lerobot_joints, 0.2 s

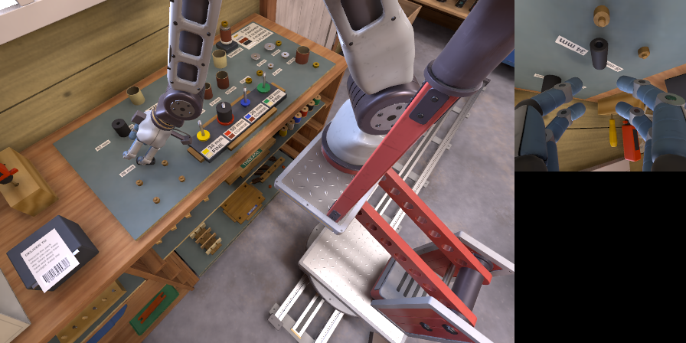R joints -42 30 131 1 -25 -90, 715 391 911, 52 46 -72, -66 75 0, 40, tips 18 -28 146, 18 28 146, -18 28 146, -18 -28 146. Torso joints 408. Base. Camera 228 465 1444, 32 -38 -87, -75 -66 1
{"j1.pos": -42.2, "j2.pos": 30.3, "j3.pos": 130.6, "j4.pos": 0.7, "j5.pos": -24.7, "j6.pos": -90.0, "grip.pos": 32, "thumb_x.pos": 18.0, "thumb_y.pos": -28.2, "thumb_z.pos": 146.0, "index_x.pos": 18.4, "index_y.pos": 27.8, "index_z.pos": 145.9, "middle_x.pos": -18.4, "middle_y.pos": 27.5, "middle_z.pos": 146.4, "ring_x.pos": -18.4, "ring_y.pos": -27.9, "ring_z.pos": 146.1, "t1.pos": 408.3, "forward.pos": 0.0, "left.pos": 0.0, "turn_left.pos": 0.0}

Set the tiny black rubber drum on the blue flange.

{"j1.pos": -42.2, "j2.pos": 30.6, "j3.pos": 130.6, "j4.pos": 0.6, "j5.pos": -25.3, "j6.pos": -89.8, "grip.pos": 32, "thumb_x.pos": 17.9, "thumb_y.pos": -28.2, "thumb_z.pos": 146.0, "index_x.pos": 18.4, "index_y.pos": 27.2, "index_z.pos": 145.9, "middle_x.pos": -18.4, "middle_y.pos": 27.8, "middle_z.pos": 146.4, "ring_x.pos": -18.4, "ring_y.pos": -28.0, "ring_z.pos": 146.1, "t1.pos": 408.3, "forward.pos": 0.1, "left.pos": 0.0, "turn_left.pos": 0.0}
